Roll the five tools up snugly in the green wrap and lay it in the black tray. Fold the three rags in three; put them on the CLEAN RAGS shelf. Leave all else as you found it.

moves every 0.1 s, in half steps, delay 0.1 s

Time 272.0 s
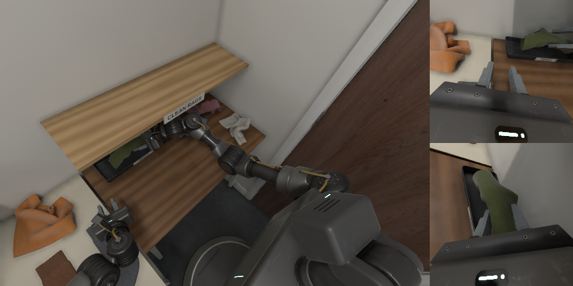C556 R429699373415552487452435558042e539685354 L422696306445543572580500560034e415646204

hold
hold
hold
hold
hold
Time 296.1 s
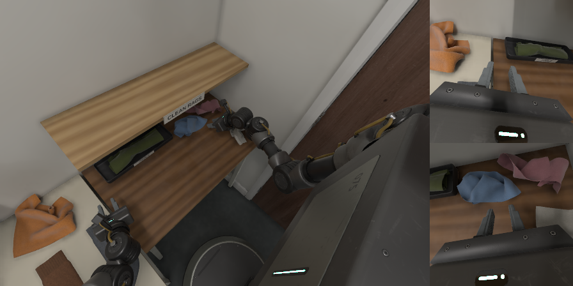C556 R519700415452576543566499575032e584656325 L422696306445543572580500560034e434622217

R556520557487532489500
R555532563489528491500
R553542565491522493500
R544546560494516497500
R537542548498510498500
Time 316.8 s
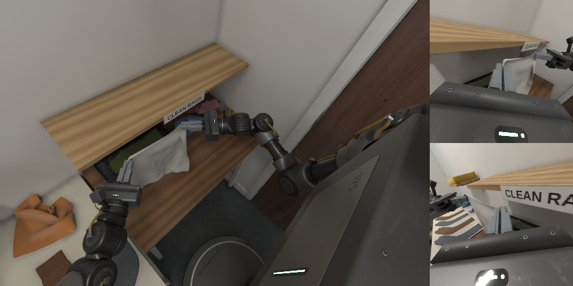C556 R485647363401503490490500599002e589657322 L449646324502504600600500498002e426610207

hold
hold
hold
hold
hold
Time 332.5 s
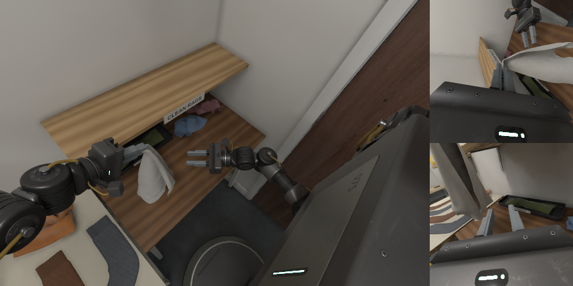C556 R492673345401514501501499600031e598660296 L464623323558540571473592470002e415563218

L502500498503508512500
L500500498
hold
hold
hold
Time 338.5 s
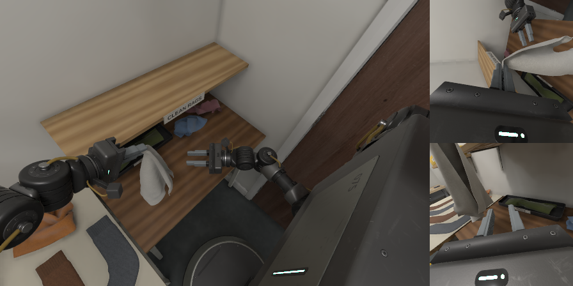C556 R492673345401514501501499600031e598660296 L464623322559542569466590473002e415560219

hold
hold
hold
hold
hold
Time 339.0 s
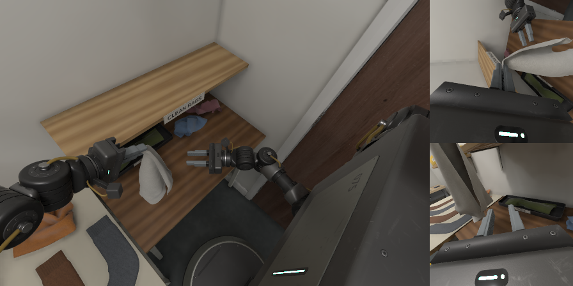C556 R492673345401514501501499600031e598660296 L464623322559542569466590473002e415560219

hold
hold
hold
hold
hold
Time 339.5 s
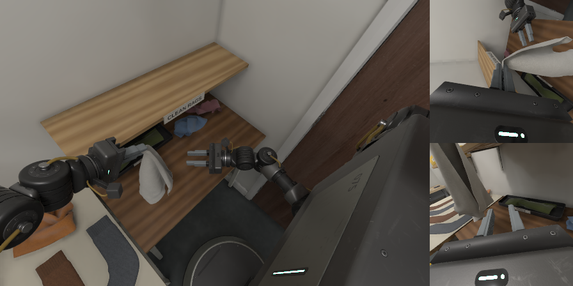C556 R492673345401514501501499600031e598660296 L464623322559542569466590473002e415560219

hold
hold
hold
hold
hold
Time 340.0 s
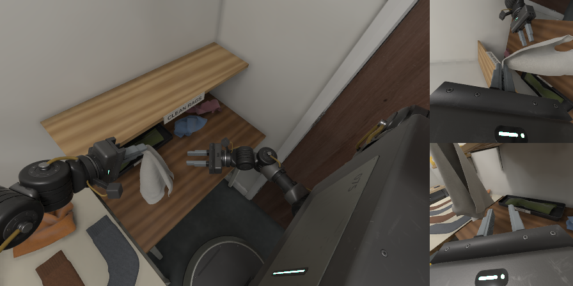C556 R492673345401514501501499600031e598660296 L464623322559542569466590473002e415560219

hold
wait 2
L500498502500496500500
L500498504500492500500
L501500506500486500500
L501500506500480500500
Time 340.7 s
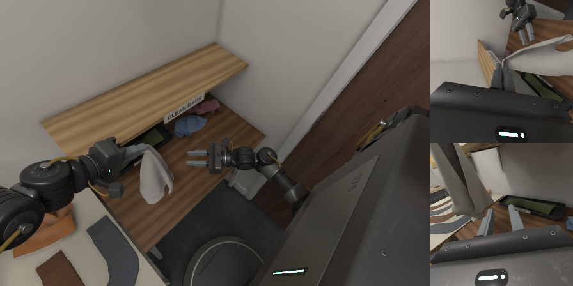C556 R492673345401514501501499600031e598660296 L464622323556542571467590472002e415560219

L501500506500476500500
L501500508500476500500
L501500508500478500500
L501500508500478500500
L501500508500478500500
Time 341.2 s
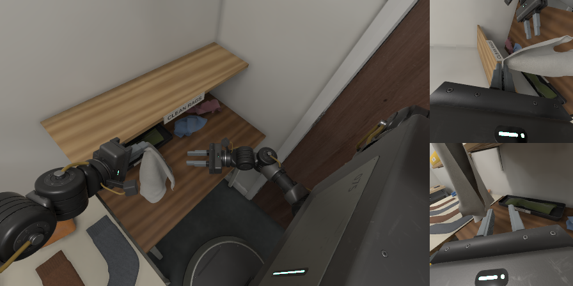C556 R492673345401514501501499600031e598660296 L464623324543543580473590467002e415562217

L501500508500478500500
L501498508502478502500
L501498508500476500500e503506514
L501500508500476500500e502500518
L501500510500478500500e500504518
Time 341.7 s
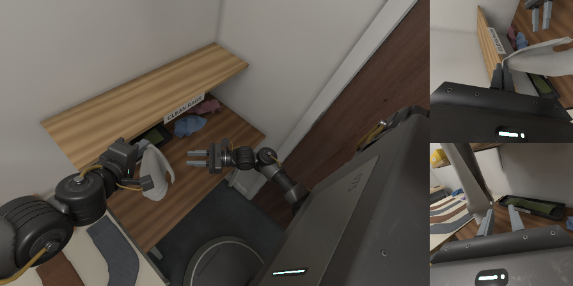C556 R492673345401514501501499600031e598660296 L464622327526542587479590462002e415564219

L503500510500478500500e506508521
L501500508500478500500
L501500508500476500500
L501500508500478500500
L501500508500480500500
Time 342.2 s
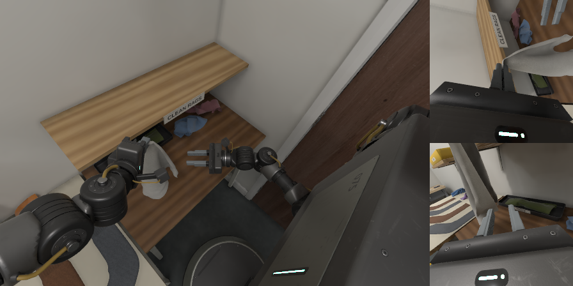C556 R492673345401514501501499600031e598660296 L464623329509542590487590459002e416566224

L501500506500484500500
L500500504500488500500
L500498502500490500500
hold
hold
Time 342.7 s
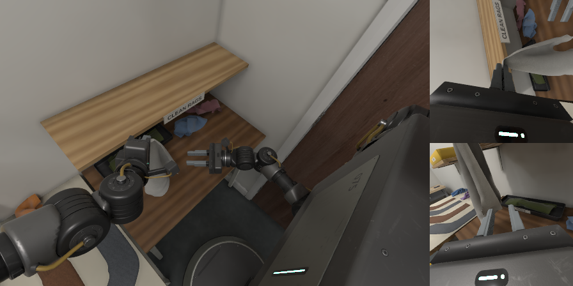C556 R492673345401514501501499600031e598660296 L464623330497542591493590458002e417567229

hold
hold
hold
L500500500
hold
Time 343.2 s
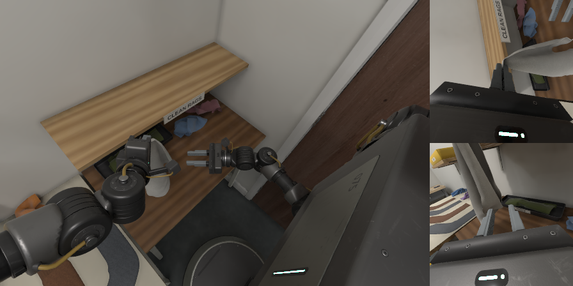C556 R492673345401514501501499600031e598660296 L465622330496542591493590457002e417567229

hold
hold
hold
hold
hold
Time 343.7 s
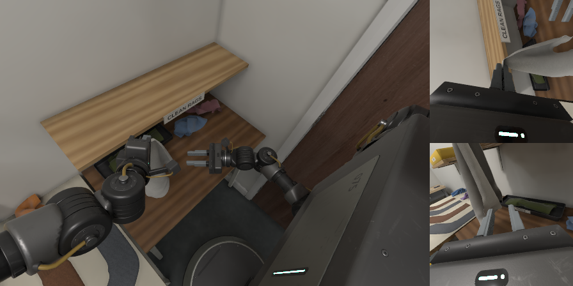C556 R492673345401514501501499600031e598660296 L464623330496542591493590457002e417567229

hold
hold
hold
hold
hold
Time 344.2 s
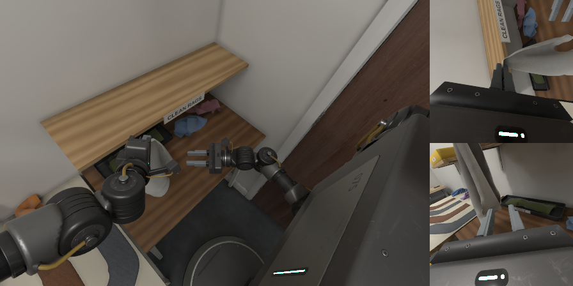C556 R492673345401514501501499600031e598660296 L465623330496542591493590457002e417567229

hold
hold
hold
hold
hold
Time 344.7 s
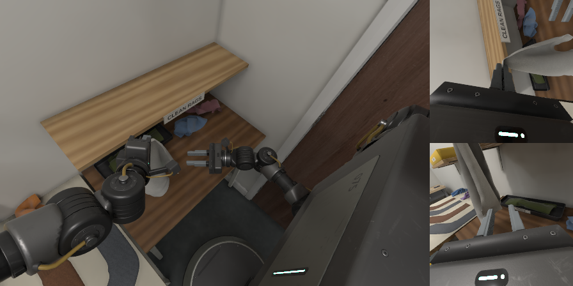C556 R492673345401514501501499600031e598660296 L464623330496542591493590457002e417567229

hold
hold
hold
hold
hold
